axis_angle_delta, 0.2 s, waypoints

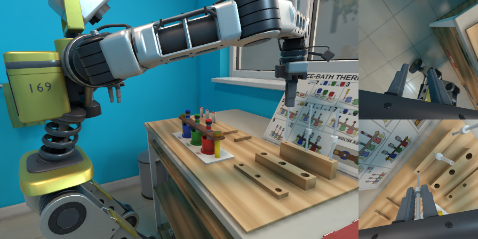R 545 -368 191, 0 0 -100, -77 -64 0, 13. L 270 410 152, 0 0 -100, 49 -87 0, 36. Base. Camera -92 -671 325, 56 78 -26, 80 -59 -5

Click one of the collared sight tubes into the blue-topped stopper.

right position: -1.0 3.4 3.2; rotation: -0.22 0.90 0.38 0.1; gripper: 0.7
left position: 0.0 0.0 0.0
base: 0.0 0.0 0.0
